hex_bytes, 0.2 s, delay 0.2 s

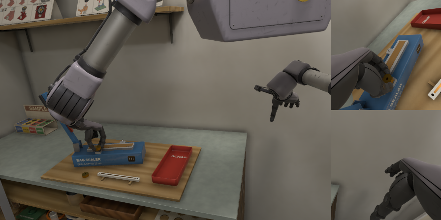R 435 398 961, 2 94 34, 68 -26 69, 96, tips 15 -12 123, 26 105 124, 5 106 125, -16 106 122, -40 102 103. L -329 467 913, 0 100 -1, -59 -1 -81, 20, tips 15 -30 124, 22 -65 125, 5 -64 125, -11 -40 64, -27 -38 58. Base. Camera 570, -3 34 94, 100 9 0

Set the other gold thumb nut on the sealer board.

8008008008008008000008008008008008008008008008008008008008008008008007F28007FA7FA3BAF388008008008008008008008008007FF8007EC7FF8007EB800800800
